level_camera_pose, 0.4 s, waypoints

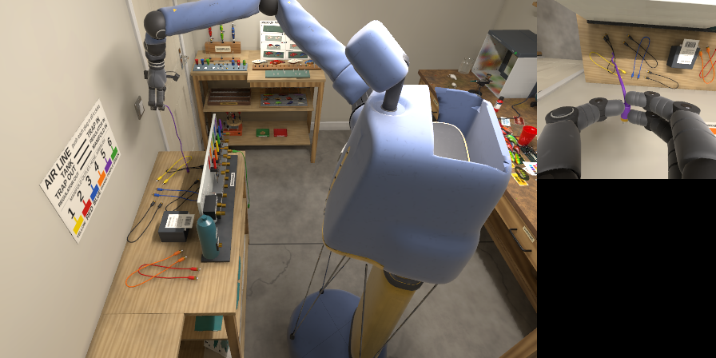R -461 763 1256, -15 99 0, 2 0 -100, 2, tips 0 -14 159, 15 7 161, -15 13 161. Base. Camera 2076, 0 69 73, 100 0 0
R385691564485599500502500400002t500500500i500500500m500500500 B500500500

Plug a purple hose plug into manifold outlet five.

R385678564484599500502501400000t500514491i500487492m500488493 B500500499
